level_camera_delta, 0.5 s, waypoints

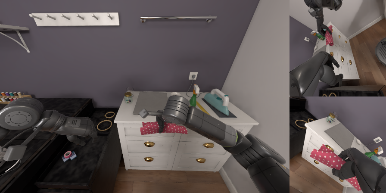R 78 379 346, 0 100 0, -5 0 100, 25, tips 18 32 125, 21 72 126, 4 71 125, -13 68 122, -28 75 109. L -235 361 256, -5 99 16, -95 0 -31, 13, tips 14 -27 124, 15 -66 125, 6 -43 74, -10 -40 66, -22 -39 59. Base. Camera 744, 0 49 87, 100 0 0

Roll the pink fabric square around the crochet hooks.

R500500500500500500498t500501500i500500500m500500501r500499500l501501500 L500500500501500500501t500500500i500500500m500500500r500500499l500500499 B478499502
